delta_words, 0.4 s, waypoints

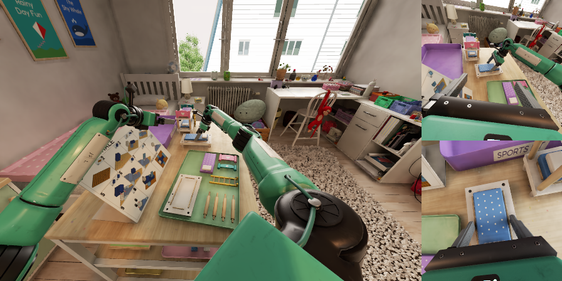R -95 518 842, -50 87 2, 4 0 100, 82. L -216 261 559, 35 47 81, 92 0 -39, 110. Base. Head -45 34. Camera 582, 0 55 83, 100 0 0

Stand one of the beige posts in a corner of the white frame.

R right 2 up 9 near 1 tipaway 0 L right 0 B500500500 E500500
